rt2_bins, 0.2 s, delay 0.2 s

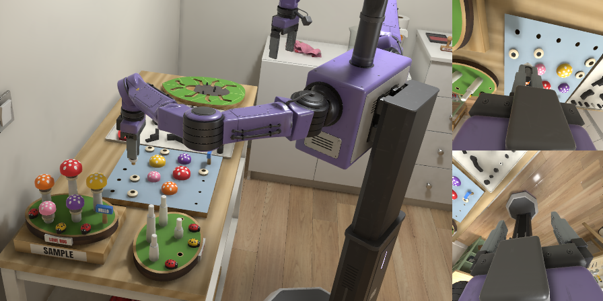R 396 -150 359, 0 0 -100, 0 -100 0, 94. L 520 425 143, 1 0 -100, 49 -87 0, 13. Camera -463 1342 983, 49 -70 -52, -79 -61 8

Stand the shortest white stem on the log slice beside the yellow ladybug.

0 128 128 128 128 128 128 0 94 144 137 128 128 128 255
